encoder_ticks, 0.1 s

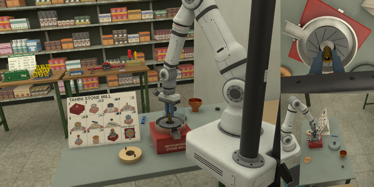R joints -10 25 134 2 20 -91, 423 70 169, 0 1 -100, 98 17 0, 19. Torso joints 589. Base. Camera -403 692 648, 83 -46 -32, -50 -86 -8
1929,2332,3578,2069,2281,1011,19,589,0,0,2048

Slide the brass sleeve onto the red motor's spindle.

1929,2341,3579,2070,2270,1009,0,589,0,0,2048
